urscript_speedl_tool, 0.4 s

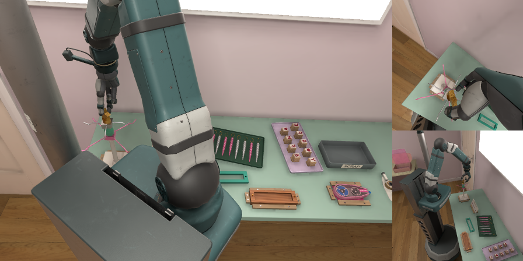R -241 589 633, -7 80 -60, 10 60 79, 28, tips 15 17 124, 15 77 125, 6 44 74. Base. Camera 872, 4 72 69, 100 -6 0

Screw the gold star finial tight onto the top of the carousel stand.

speedl(in_tool([0.012, -0.002, 0.003, 0.01, -1.12, -1.47]), a=5)
rq_move(181)
set_thumb([0.000, 0.000, 0.000])
set_index([0.000, 0.000, 0.000])
set_middle([0.000, 0.000, 0.000])
set_base([0.000, 0.000, 0.000])
